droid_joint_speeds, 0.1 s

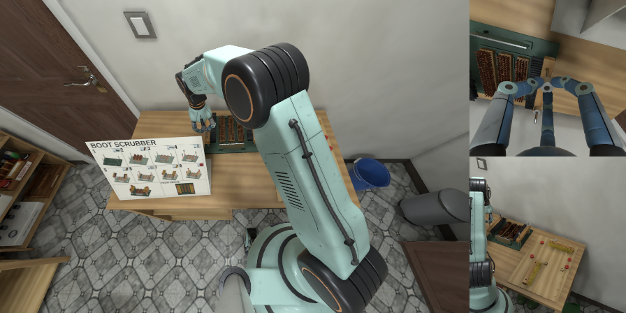R joints -36 44 77 -5 54 -38, 493 352 159, 3 0 -100, 24 97 1, 16, tips 0 -16 146, 13 8 146, -15 9 147. Torso joints 308. Base. Head 0 62. Camera 34 210 741, 47 0 -88, 0 -100 0

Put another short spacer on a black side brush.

[0.00, 0.04, 0.01, 0.00, -0.05, 0.00, 0.99, 0.000, 0.000, 0.000, 0.000, 0.000, 0.000, 0.000, 0.000, 0.000, 0.000, 0.000, 0.000, 0.00, 0.00, 0.00]
